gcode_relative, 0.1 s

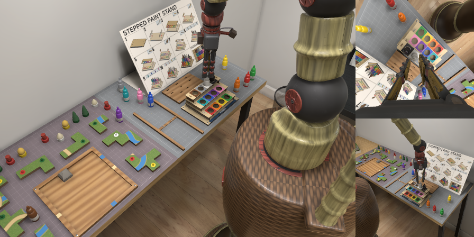R 318 -437 947, 0 1 -100, -23 97 1, 26. Base. Camera 229 581 1722, 14 -68 -72, -98 -20 0

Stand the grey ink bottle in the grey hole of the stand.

G91 G1 X11.8 Y5.0 Z7.7 A-0.2 B-0.2 C-5.3 S31.4
